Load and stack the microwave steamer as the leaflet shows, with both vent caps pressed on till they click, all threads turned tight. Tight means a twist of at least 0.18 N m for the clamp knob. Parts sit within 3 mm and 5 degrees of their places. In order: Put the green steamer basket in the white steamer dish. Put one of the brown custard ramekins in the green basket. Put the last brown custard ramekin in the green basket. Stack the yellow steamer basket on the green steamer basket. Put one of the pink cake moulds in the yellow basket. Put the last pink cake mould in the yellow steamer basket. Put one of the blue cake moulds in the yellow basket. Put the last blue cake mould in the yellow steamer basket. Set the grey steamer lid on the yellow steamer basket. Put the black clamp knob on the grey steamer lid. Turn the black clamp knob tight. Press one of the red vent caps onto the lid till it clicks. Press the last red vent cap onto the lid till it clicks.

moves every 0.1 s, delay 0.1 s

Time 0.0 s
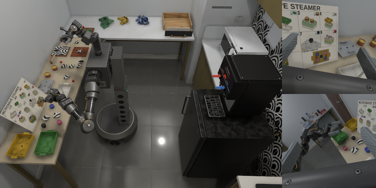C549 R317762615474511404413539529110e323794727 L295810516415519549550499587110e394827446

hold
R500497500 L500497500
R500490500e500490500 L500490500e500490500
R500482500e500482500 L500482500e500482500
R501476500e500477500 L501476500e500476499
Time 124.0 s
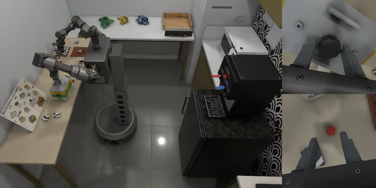C549 R258863701466594504513500599040e326769729 L296845580500600500544500410047e309737532

L500500500501445500500
L500500500501445500500
L501500499500446500500e497506496
L500500500500445500500
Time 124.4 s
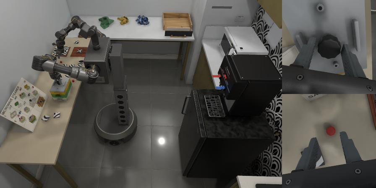C549 R258863701466594504513500599040e326769729 L296845580500600501595500470047e308741529

L500500500500444500500
L500500500500445500500
L500500500500445500500e498506497
L501500500500445500500
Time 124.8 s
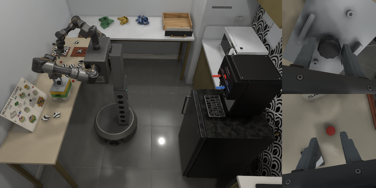C549 R258863701466594504513500599040e326769729 L296845580500600500587500548047e306745527

L501500500500445500500
L500500500500445500500
L500500500500445500500e498506498
L500500499500445500500
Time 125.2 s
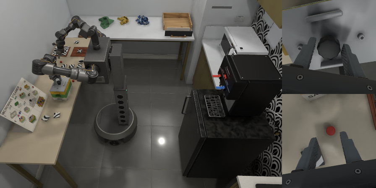C549 R258863701466594504513500599040e326769729 L296845580499600500525500597047e305748526

L500500500500445500500
L501500500501446500500
L501500500501446500500e498507497
L500500499500445500500
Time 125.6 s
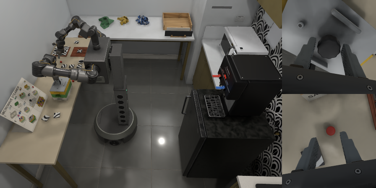C549 R258863701466594504513500599040e326769729 L296845580499600500448499585047e304751524

L500500500500444500500
L500500500500445499500e500500500
L500499500500445499500e502494502
L500499500500445500500
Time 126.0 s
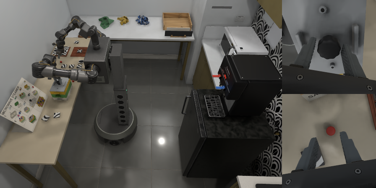C549 R258863701466594504513500599040e326769729 L296845580500600500402500521047e304752524

L501500500500445500500e499504498
L500501500500444500500e500498501
L500500500500445500500e501495501
L500499500500446500500
